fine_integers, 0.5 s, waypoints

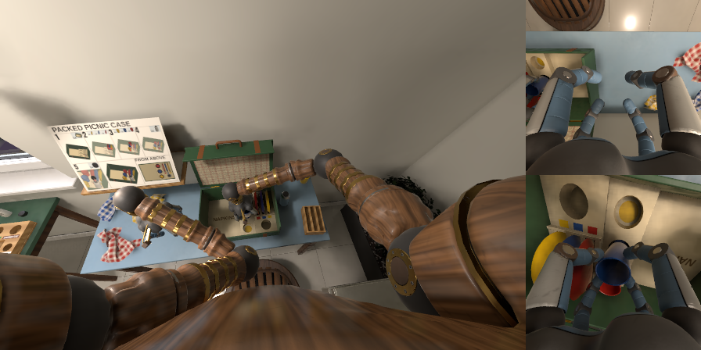R 493 39 119, 8 -15 -99, 57 82 -8, 55, tips 0 -37 178, 38 -1 178, 0 38 178, -37 0 178. L 389 376 298, 0 0 -100, -71 71 0, 65, tips 0 42 179, 42 0 179, 0 -42 179, -42 0 179. Base. Camera 106 -9 1083, 53 -7 -84, -13 -99 0
49299,3880,11901,8943,28823,-1897,5504,0,-3651,17835,3816,-64,17832,17,3813,17783,-3658,-16,17826,38889,37593,29774,12063,-29002,-64,6487,0,4223,17877,4194,1,17895,-2,-4224,17895,-4227,0,17894,0,0,0

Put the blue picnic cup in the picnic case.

49372,3903,10677,8940,28818,-1878,4041,0,-2994,17595,2605,-95,17407,54,2836,17377,-2564,-72,17427,38891,37587,29776,12063,-29003,-63,6542,0,4239,17879,4229,1,17921,-1,-4272,17922,-4275,0,17920,-1,9,-1
